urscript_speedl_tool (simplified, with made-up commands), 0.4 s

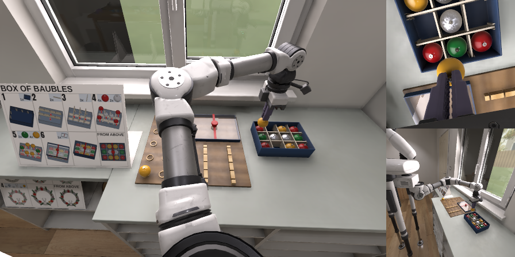R 274 427 491, 0 100 0, -4 0 -100, 5. Base. Head 16 45. Camera 559, 0 71 71, 100 0 0

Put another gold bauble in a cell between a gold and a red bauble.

speedl(in_tool([0.135, -0.070, 0.022, 0.00, 0.00, 0.00]), a=5)
rq_move(240)
set_base([0.000, 0.000, 0.000])
set_head([0.00, 0.00])
